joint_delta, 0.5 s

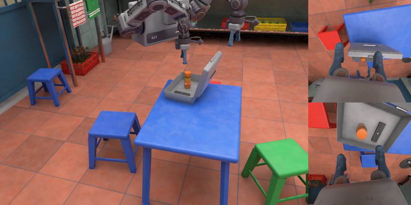R joints 127 -7 78 124 55 -21 -18, 198 23 640, 0 0 -100, 88 -48 0, 72. L joints 150 19 37 104 52 -48 3, 386 184 753, 0 0 -100, 33 -94 0, 72. Torso joints 162. Base. Camera 1209 -739 1178, -74 41 -54, 51 86 -5

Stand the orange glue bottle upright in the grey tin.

done
